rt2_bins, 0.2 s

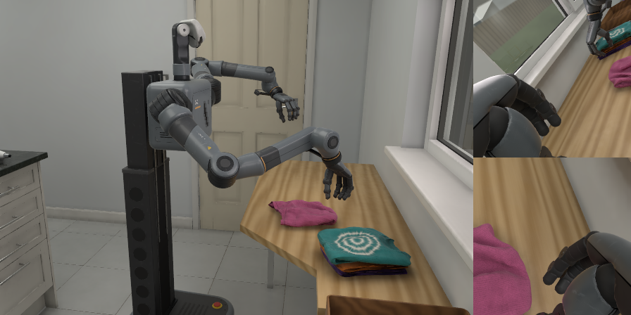R 636 -82 122, -11 -13 -99, 65 74 -17, 33, tips 16 22 123, 26 72 125, 6 72 125, -15 72 121. L 404 436 299, 24 -20 -95, -72 62 -31, 35, tips 16 -21 124, 26 -73 125, 6 -73 125, -15 -73 121. Base. Camera 626 -1461 614, -23 94 -26, 97 24 0

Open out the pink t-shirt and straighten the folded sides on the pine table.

0 129 127 128 128 129 127 167 128 128 128 128 128 128 128 128 128 128 128 128 136 117 123 131 132 134 161 128 128 128 128 128 128 128 128 128 128 128 128 128 128 128
